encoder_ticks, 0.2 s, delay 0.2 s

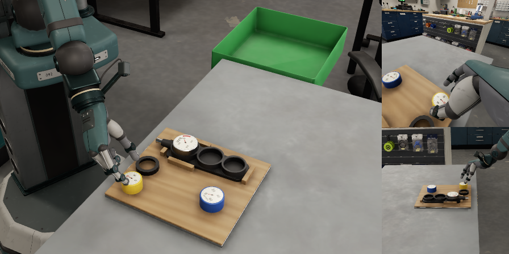R joints 10 19 120 -9 50, 634 -60 65, 43 40 -81, 68 -74 0, 35, tips 15 13 125, 15 81 126, 6 43 75. Torso joints 479. Camera 1266 -374 726, -63 46 -63, 59 81 0
2156,2264,3417,1948,2622,35,15,13,125,15,81,126,6,43,75,479

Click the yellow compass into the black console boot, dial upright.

2160,2273,3420,1933,2623,35,15,12,125,15,81,126,6,44,74,479
